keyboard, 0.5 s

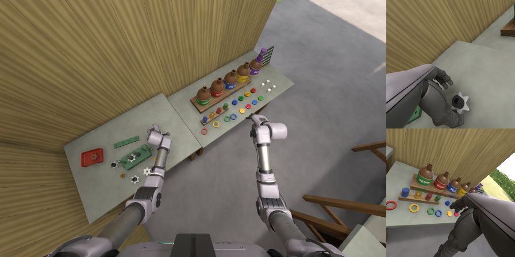R 351 734 299, 0 100 0, 0 0 100, 96, tips 15 -12 123, 26 105 124, 5 106 125, -16 106 122, -40 102 103. L -253 900 311, 0 100 0, 44 0 -90, 69, tips 15 -4 124, 24 -89 125, 5 -89 125, -15 -89 122, -36 -86 110. Base. Camera 954, 0 93 36, 100 0 0

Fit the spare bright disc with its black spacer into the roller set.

L> a1 f30 s1 x18 thumb -1 -10 0 index -1 11 0 middle 0 11 0 ring 1 10 0 little 2 11 0
